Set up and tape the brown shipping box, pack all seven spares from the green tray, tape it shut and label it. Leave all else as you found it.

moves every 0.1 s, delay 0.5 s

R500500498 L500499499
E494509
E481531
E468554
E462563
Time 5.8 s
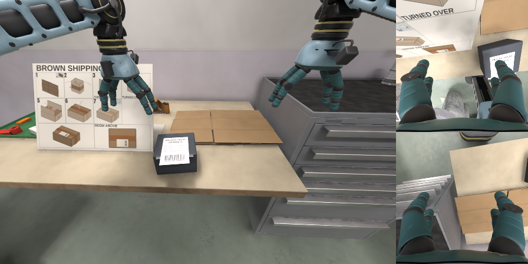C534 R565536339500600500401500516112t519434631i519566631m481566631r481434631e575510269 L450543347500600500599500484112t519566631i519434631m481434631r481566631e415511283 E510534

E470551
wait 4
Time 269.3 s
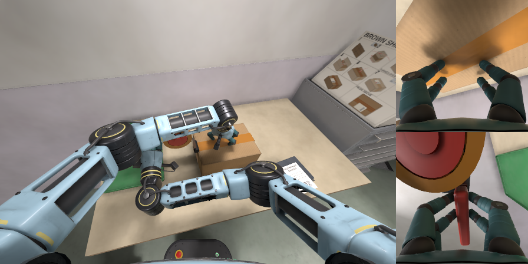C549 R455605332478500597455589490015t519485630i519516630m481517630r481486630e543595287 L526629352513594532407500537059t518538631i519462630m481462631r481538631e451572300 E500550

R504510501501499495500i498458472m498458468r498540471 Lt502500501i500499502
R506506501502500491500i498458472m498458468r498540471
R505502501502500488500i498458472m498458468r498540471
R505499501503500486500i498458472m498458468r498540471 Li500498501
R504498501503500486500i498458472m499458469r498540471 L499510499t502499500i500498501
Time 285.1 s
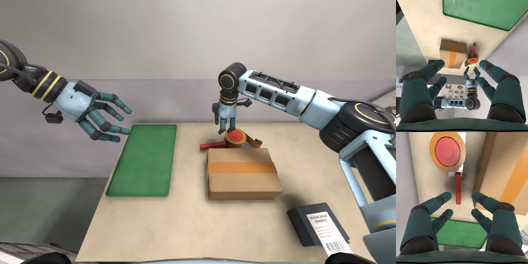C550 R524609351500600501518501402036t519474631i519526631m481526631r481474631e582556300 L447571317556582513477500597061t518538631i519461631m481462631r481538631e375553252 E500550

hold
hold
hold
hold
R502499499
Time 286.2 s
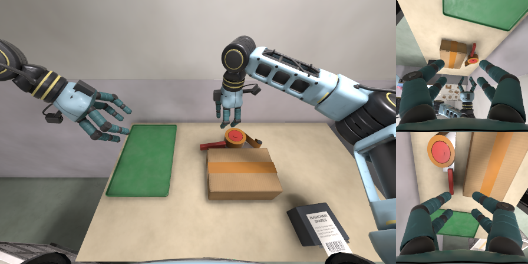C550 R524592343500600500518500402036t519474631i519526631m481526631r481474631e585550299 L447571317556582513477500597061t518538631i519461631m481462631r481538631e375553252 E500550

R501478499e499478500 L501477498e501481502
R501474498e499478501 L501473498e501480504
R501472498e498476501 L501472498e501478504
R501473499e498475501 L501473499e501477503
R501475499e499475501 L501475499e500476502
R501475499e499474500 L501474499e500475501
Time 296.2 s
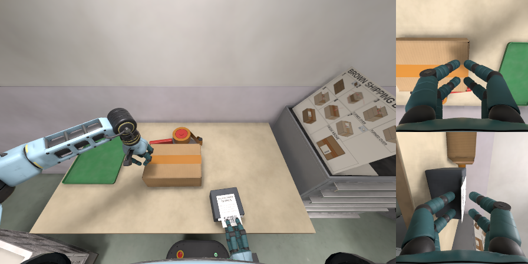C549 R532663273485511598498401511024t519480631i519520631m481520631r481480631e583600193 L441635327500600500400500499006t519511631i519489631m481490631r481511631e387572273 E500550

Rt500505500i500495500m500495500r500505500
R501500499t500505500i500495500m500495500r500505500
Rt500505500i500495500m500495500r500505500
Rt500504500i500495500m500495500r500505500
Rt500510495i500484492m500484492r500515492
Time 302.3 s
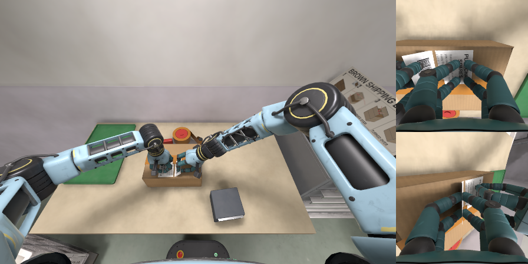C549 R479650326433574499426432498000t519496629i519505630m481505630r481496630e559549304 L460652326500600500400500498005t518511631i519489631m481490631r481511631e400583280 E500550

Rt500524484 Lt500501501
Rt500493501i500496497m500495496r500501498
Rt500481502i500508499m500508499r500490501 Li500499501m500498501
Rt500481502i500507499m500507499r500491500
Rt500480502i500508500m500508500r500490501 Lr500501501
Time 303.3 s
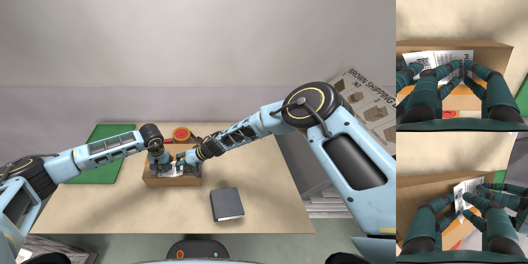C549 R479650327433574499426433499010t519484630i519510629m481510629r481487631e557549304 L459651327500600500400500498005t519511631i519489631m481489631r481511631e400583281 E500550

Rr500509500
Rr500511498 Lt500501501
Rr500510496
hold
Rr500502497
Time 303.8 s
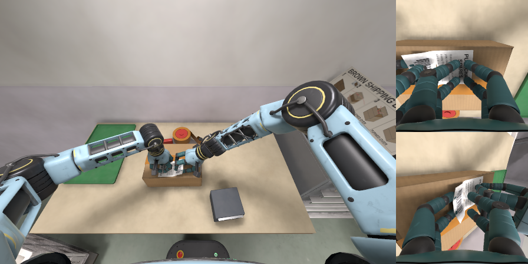C549 R479649327433574498426433499018t519483632i519517631m481518631r481485632e557548304 L459651327500600500400500498005t518511631i519489631m481489631r481511631e400583281 E500550

R501502499r500494498 Li500498501
R504501499r500493499
R507501499r500493499
R511500499r500493499
R515499499r500495500 Li500498501
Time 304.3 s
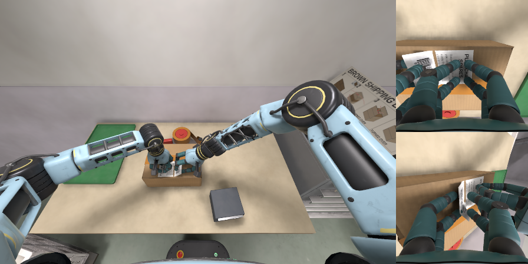C549 R479649327433575498425433499017t519484633i519517631m481518631r481494631e557548304 L459651327500600500400500498005t519511631i519490631m481489631r481511631e400583281 E500550

R521497500r500498500
R525496500r500501501 Lt500503500r500502500
R522496500r500505500e517497499 Lm500501500r500501500
Rr500507500 Li500504500m500502500
Rr500508498 Lt500499500i500507499m500502499r500499500
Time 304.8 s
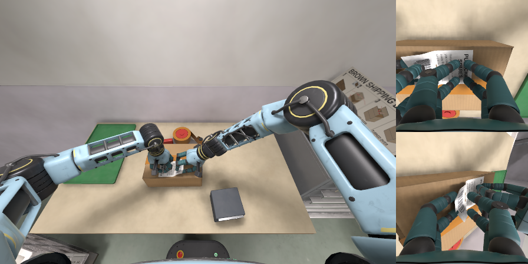C549 R481649327433574498426433498016t519485633i519517631m481518631r481485631e559548304 L460651326500600500400500499005t519510631i519489631m481488631r481510631e401583281 E500550

R505499501r500507496 Li500508499
Rr500502497 Li500509499
Rr500498499 Li500510498
R504499499500501500500t500509496i500495500m500494499r500495501 Li500510498
R511497498500503500500t500509497m500494500 Li500510498
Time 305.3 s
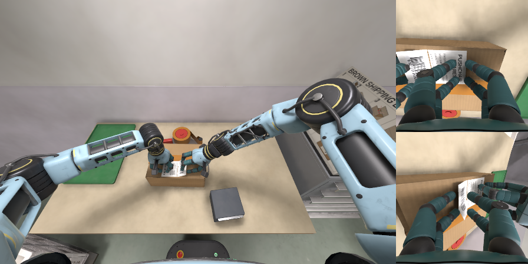C549 R486648326433574498426433498020t519481634i519517631m481518631r481489632e564547304 L460651326501600500400501498014t519513631i519482632m481488632r481512631e400583280 E500550

R517495502500504500500i500495500m500494500 Li500510498
R520495510500504500500t500506498i500497499m500497499r500503499e518497497 Lr500501500
R519496522t500501500i500498500m500499500r500499501e512501498 Li500502499
R517497534i500499500e504506500 Li500496501
R516498541r500498501e499510501 Li500495501r500502500
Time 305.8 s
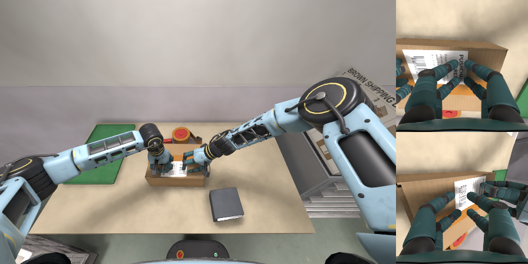C549 R488648327433574499426433499016t519483633i519515631m481515631r481491630e564546304 L460651326501600500400501498007t519511631i519487631m481489631r481511631e399583280 E500550

R515499543e497513501 Lt500502501i500495501m500501501
R512503535e498517501 Li500495501
R507508520 Lt500503501m500502501
R503512507 L500505498i500496501
R500514501 L504505497499502501500t500503501r500499500
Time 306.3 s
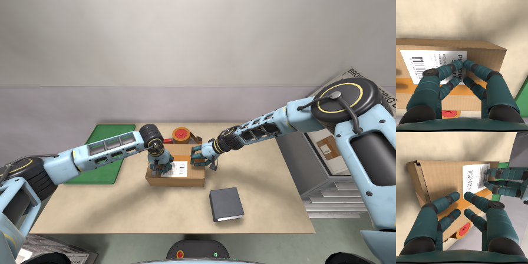C549 R496646335433574501426433502006t519489631i519511631m481512631r481489631e570546303 L460652326500600501400500499000t519510631i519493630m481488631r481510631e399583280 E500550

R499512500e502515499 L509504496499503501500i500497501
Re502510499 L513504495499504500500
L519504494500503500500i500497501
L524504495i500498501m500498501
Rr500497501 L530505495t501494499i500501500m500498500
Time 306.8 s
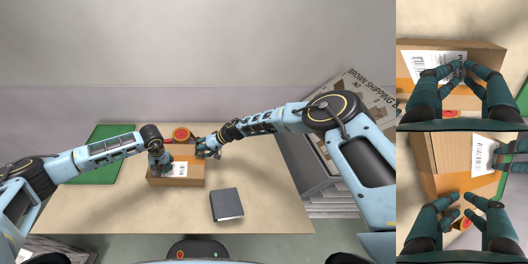C549 R500649346433574501426433502006t519489631i519511631m481512631r481489631e569553303 L460652326500600501400500499005t519511631i519490631m481489631r481512631e399583280 E500550

Rt500497501 L534506496t501487497
Rt500496501r500496502 L537506495t501477495
L538506496t501470493
Rt500496501r500495502 L537505498t500476493i500506497m500506497r500495498
Rt500496501 L535505500t499469489i500523488m500524488r500478489
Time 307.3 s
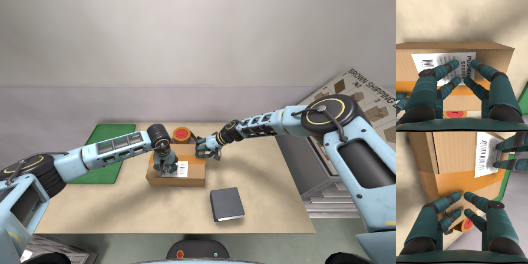C549 R500651346433575501425433502004t519491631i519511631m481512631r481491630e571555303 L466651326498600500400498503023t518526634i519487632m481490632r481511631e404584283 E500550

L529505505t499463483i500536475m500536475r500465476
Rt500496502r500495502 L519504511t499463480i500535472m500536470r500464471
L505503513t499472484i500520483m500535471r500466472
Rt500496502r500494502 L491502511i500517486
L479502508
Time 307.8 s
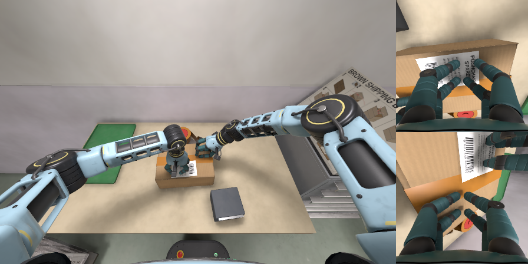C549 R501651347434575502425434502005t519490630i519511631m481512631r481490631e571555304 L479651325497600499400497503020t520527633i519491630m481492630r481509630e414586288 E500550

Rt500495502 L471502506i500518484e478493494
L467502503t499503502i500488508m500498502r500502502
Rr500492503 L464502501t499493497i500501500m500513493r500487493
Rt501492502 L467502500t499482491i500514491m500526482r500473482
Rt501492502r500491503 L468503500t500499502i500485508m500495502r500505502
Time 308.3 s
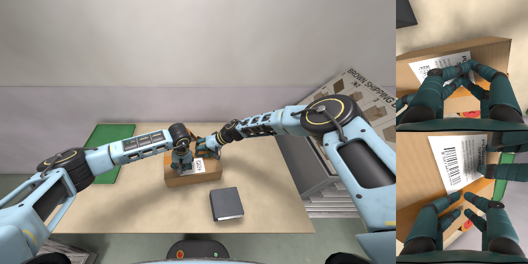C549 R500651347433574502426433502005t518490631i519511631m481512631r481490631e570556304 L482652328500600500400500503000t520514629i519507622m481496629r481505628e418587290 E500550

R503502498500500500500t501492502 L475502500i500484508m500494502
Rt501492502 L484502499t500499502
Rt501491502r500491503 Lt500498499i500500501m500506497r500493497
Lt500492496i500514493m500517492r500484492
Rr500490502 Lt500494497i500513494m500516493r500487494
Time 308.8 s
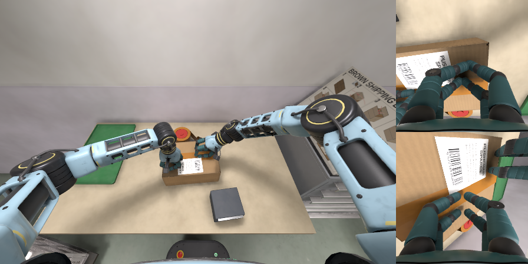C550 R500651346433574502426433502004t518491631i519511631m481512631r481491631e571555303 L469652329500600500400500503000t519512629i519505623m481495629r481505629e409584286 E500550

L500502499t500499499i500505497m500507497r500494497
R503501498 L500500499t500501501i500501500m500504499r500498499
R503492498t501491502 L500494499t500502501m500503499r500499499
R506483497r500491503e508487499 L502486499t500500501m500504499r500497499
R521481493500498500500e524488495 L510484498500498500500t500502502i500494502m500496502r500505502
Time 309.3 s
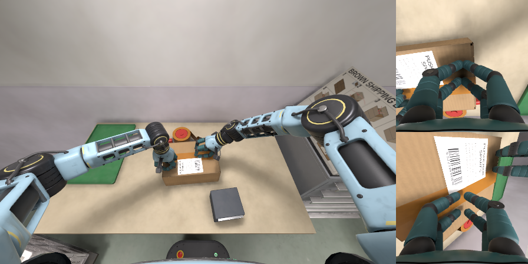C550 R500651346433574502426433502005t518490631i519511631m481512631r481490631e571556303 L464652329500600500400500503000t519508629i519496628m481493629r481505629e404583283 E500550

R538484488500496500500t500506498i500495498m500494498r500506498e540494489 L519487496500496500500
R544491487500495500500t499516494i500486494m500485493r500519492e542500487 L523493495500495500500m500496501
R531495491t499522490i500478488m500477487r500529485e527502491
R515498495t500519491i500479488m500479487r500526486e511503496 L508499498
Rt500498502i500508504m500508503r500497502
Ri500509504
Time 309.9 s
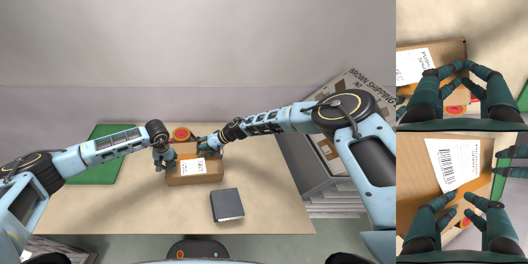C550 R503646345433574502426433501014t519481633i519511631m481512631r481481633e574552302 L465648328500600500400500502001t519510631i519493630m481492630r481508630e404582283 E500550

Rm500507503
Rt500497501
hold
R505499498t500497501 L503499499500499500500
R519499494500498500500t500496501e516503493 L511499497500497500500
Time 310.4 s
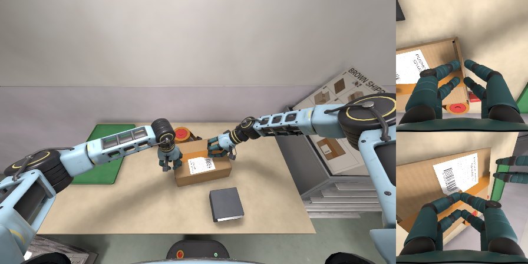C550 R513644342433574499426433499000t519492630i519505629m481506629r481492630e585552298 L470647328500600500400500498005t519511632i519489631m481489631r481511631e406583285 E500550

R535498489500496500500t500497501e530506485 L520499496500496500500e508503503
R550497485500495500500t500499500e540511477 L527500494500494500500
R555500484500494500500t500501500e541515473 L527502495500494501500
R547510486500495500500e531523477 L519506496
R532523489500496500500e516528485 L508508498
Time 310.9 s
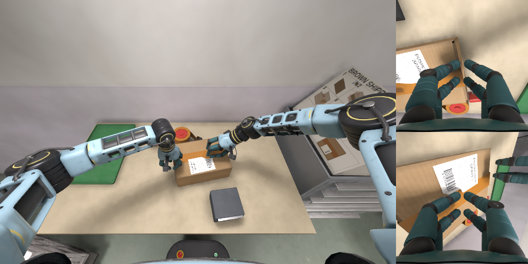C550 R514644342433574499426433499005t519489631i519511631m481510631r481490631e585551298 L470647328500600500400500497006t519511632i519489631m481489631r481511631e407583285 E500550

R513537493 L501507499
R499543496 L498505500
R488540498 L498507499
R481538496t500490504r500491504 L499510500
R498501502500500500500t500482509r500483509 L498501502 B500500500
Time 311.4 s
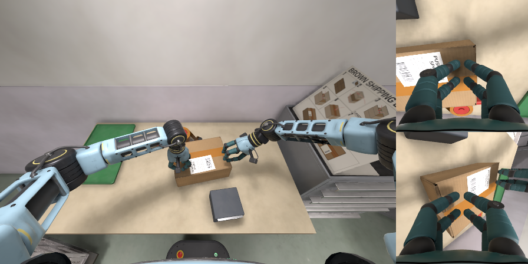C550 R532645337433574494426433493006t519489631i519511631m481511631r481490631e600556290 L479648326499600500400499490006t519511632i519489631m481489631r481511631e413585288 E500550

R498501503t500476512i500496499r500478512 L496498504 B500500500
R498501503t500472513i500495499m500496500r500475513
Rt500469512m500497499r500472512
Rt499468510i500497499r500471510
R499508502t499468509r500471509
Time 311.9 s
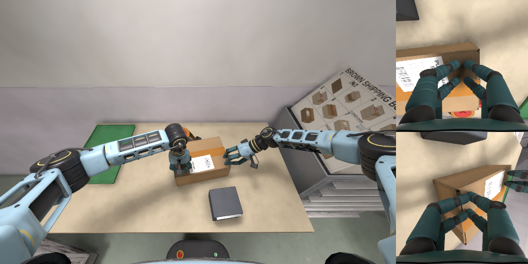C549 R534655339432574494427432492000t519506622i519515632m481514632r481504622e598566291 L479652328499600500400499490006t519511632i519489631m481489631r481511631e413586290 E500550

R500509502t499468508m500499500r500471509
R500509502t499467507r500470508
R501509502t498466507r500469508
R501509501t498466507r500469508
Rt498466506r500469507
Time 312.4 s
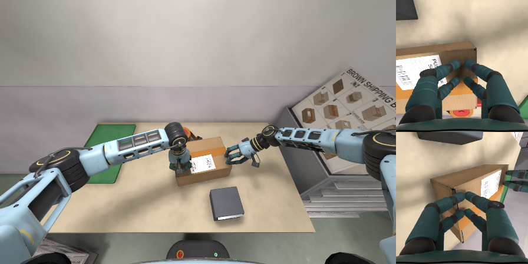C549 R536653339433574494427432493000t519498628i519512632m481511631r481496628e601564290 L480650328500600500400500490006t519511632i519489631m481489631r481511631e415586290 E500550

R502510501t499466505r500469506
R502510501t499466505r500469505
R502509501
hold
R502508501r500471504
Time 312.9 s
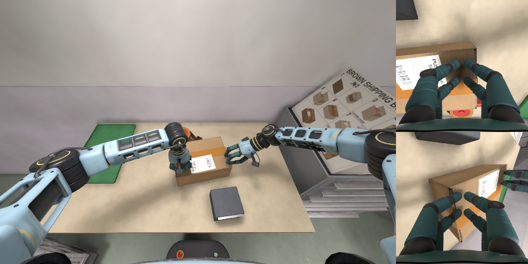C549 R536651339432574494427432493003t519492630i519511631m481511631r481492631e601564290 L480650328500600500400500490006t519511632i519489631m481489631r481511631e415586290 E500550

R503498500 L502496502
R503487500r500473504 L502492502
R504477500t499473503r500476503 L502489501t500500499
R503473500t499481501r500488501 L501488499
R500475498t500510499r500516498 L500490497
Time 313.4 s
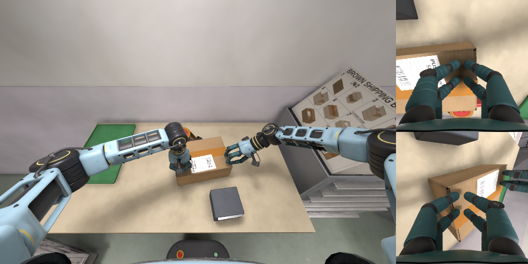C549 R535650338433574494427432493007t519488631i519511631m481511631r481488632e602563290 L480650328500600500400500490005t519511632i519489631m481489631r481511631e415586290 E500550

Rt501525497r500523496
Rt501525496r500521496 Lt500500501
Rt501516496r500512496
Rr500506498
Rt500503499
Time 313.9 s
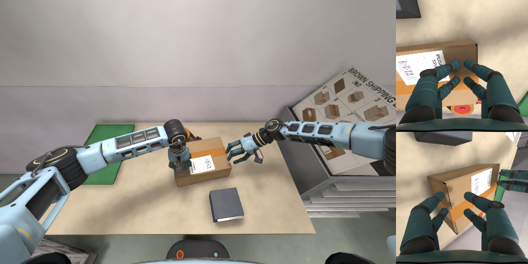C550 R535643337433574494426433493035t518460635i519511631m481511631r481464636e603558286 L480646326499600500400499490005t519511631i519489631m481489631r481511631e413585288 E500550

L500500499
hold
R498499498 L499500498
hold
hold
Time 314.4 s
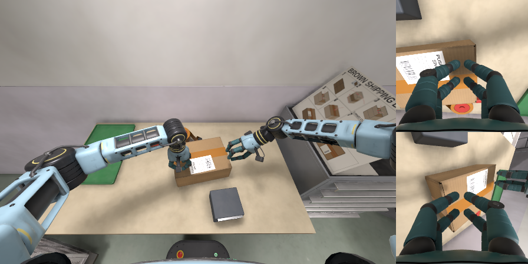C550 R535640337433574494426433492007t519488631i519511631m481511631r481488631e605556286 L480646326500600500400500490005t519511631i519489631m481489631r481511631e414584288 E500550

hold
hold
R512486495 L518501504500513500500
R524472491e519489480 L536501509500525500500
R535462489e526486472 L552502512500524500500
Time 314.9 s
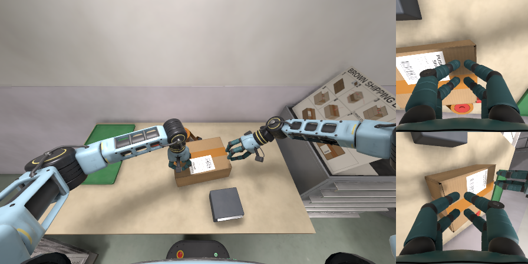C550 R535640337433574494426433492006t519489631i519511631m481511631r481489631e605556286 L480646326500600500400500490005t519511631i519489631m481489631r481511631e414584288 E500550

R538460487 L554502511
R538459487 L539506507
R537459487e522495467 L519508503
R535458487 L504511500
R535458487 L498512499
R536459487 L498512499
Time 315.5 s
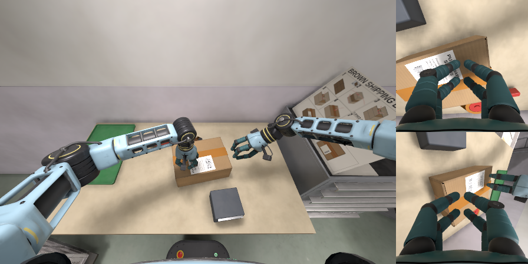C550 R542633335433574495426433493006t519489631i519511631m481511631r481489631e611552280 L489647329499600499401499510005t519511631i519489631m481489631r481511631e423584292 E500550

R535462488 L500510499
R525473491 L500507499
L500506499
L500498499
L500490499
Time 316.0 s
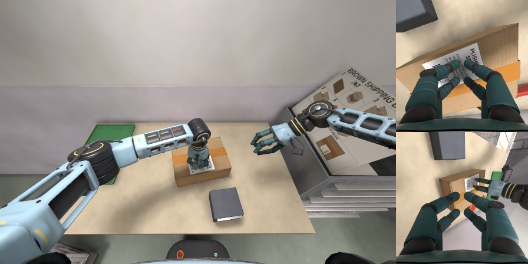C550 R558616330433574495426433492006t519489631i519511631m481511631r481489631e620549265 L499651331499600499401499514005t519511631i519489631m481489631r481511631e433585294 E500550

R499499500 L500487499
L501488499
L512495500
L522502503
L521508503
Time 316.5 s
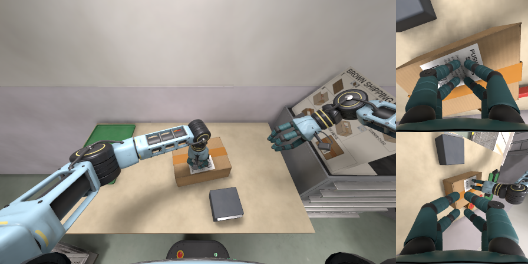C549 R568606328433574494426433492006t519489631i519511631m481511631r481489631e623549258 L499652332499600500401499514005t519511631i519489631m481489631r481511631e434586295 E500550

L513511502
L504512500
L499510499
hold
Lt500501500
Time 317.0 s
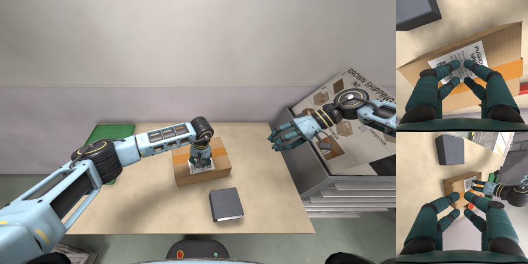C550 R568606327433574494426433492006t519489631i519511631m481511631r481489631e623549258 L503649332499600500401499514005t519511631i519489631m481489631r481511631e437584295 E500550

L498498499
L498490499m500500501
L498487499
L501487499
L512495500
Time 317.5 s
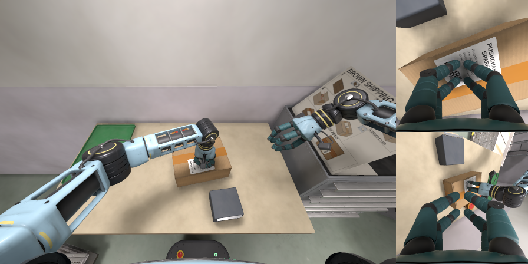C549 R567606327433574494426433492006t519489631i519511631m481511631r481489631e623549258 L506652333500600500401500514005t519510631i519489631m481489631r481511631e441585295 E500550

L523502502
L522509503
L513512502
L503512500
L498510499
